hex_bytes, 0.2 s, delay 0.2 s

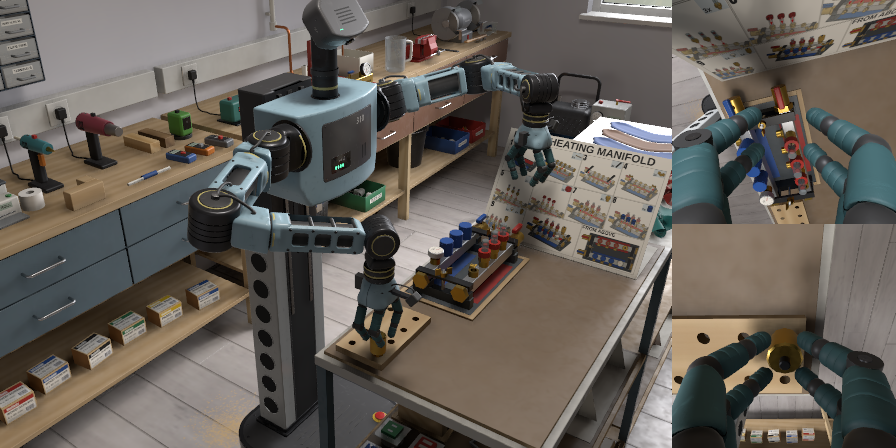R 68 811 1090, 0 100 0, -60 0 -80, 21, tips 19 -18 131, 19 19 131, -19 18 131, -19 -19 131. L 461 658 1514, 0 100 0, 62 0 -78, 37, tips 19 27 131, 19 -27 131, -19 -26 131, -19 27 131. Base. Camera 889, -1 46 89, 100 2 0

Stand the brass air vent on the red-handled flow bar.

800800800800800800EB88008118008007FB8008008158018007FA800800800800800800800AA6800800800800800800800800800800800800800800800
